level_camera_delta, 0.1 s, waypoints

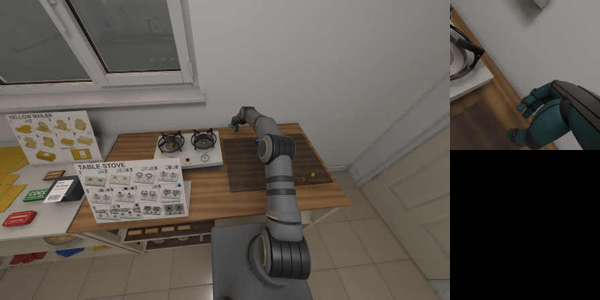R 62 599 696, -1 100 3, -27 -4 96, 26, tips 13 20 104, 20 59 106, 5 58 105. Base. Head -6 49. Camera 755, 0 75 66, 100 0 0

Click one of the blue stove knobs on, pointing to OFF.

R500500500t500500500i500500500m500501500 B502445500 E497497
